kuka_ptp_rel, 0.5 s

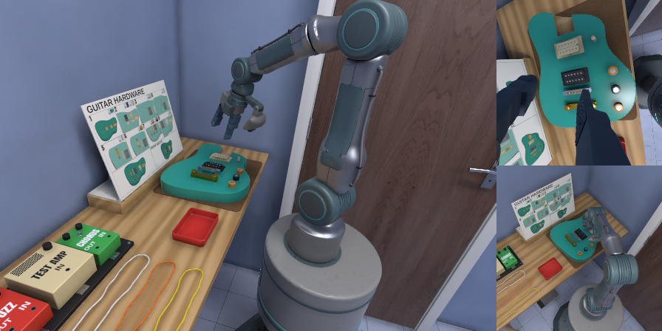R joints 27 -6 123 1 45 -93, 408 -190 204, 27 -12 -96, -87 40 -30, 60. Torso joints 98. Base. Camera 58 655 575, 26 -84 -47, -94 -34 9

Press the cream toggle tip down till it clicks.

END
